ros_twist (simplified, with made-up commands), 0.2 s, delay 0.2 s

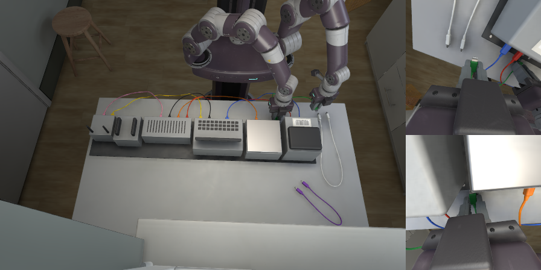R 313 181 19, 11 2 -99, 9 -100 -1, 17. L 286 338 82, 0 0 -100, 26 -96 1, 15. Base. Camera 914 -105 1139, -41 -4 -91, -5 100 -2

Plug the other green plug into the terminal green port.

right_twist: {linear: {x: -0.001, y: 0.000, z: -0.025}, angular: {x: 0.00, y: 0.00, z: 0.00}}
right_gripper: {position: 0.016}
left_twist: {linear: {x: 0.000, y: 0.000, z: 0.000}, angular: {x: 0.00, y: 0.00, z: 0.00}}
left_gripper: {position: 0.007}
cmd_vel: {linear: {x: 0.000, y: 0.000}, angular: {z: 0.00}}
